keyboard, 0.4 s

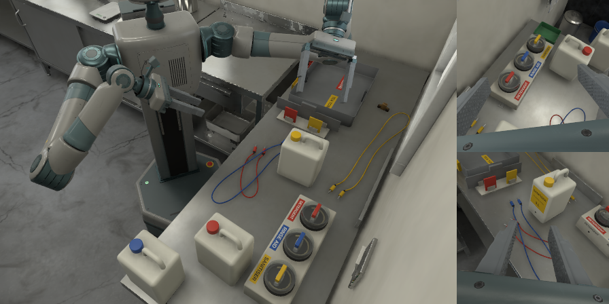R -101 719 821, 80 57 19, 25 -3 -97, 46. L 269 614 758, -19 64 -75, -96 -28 0, 128. Base. Camera 1899, 0 75 66, 100 0 0

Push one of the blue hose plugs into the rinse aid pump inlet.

R> d73 f50 w29 j1
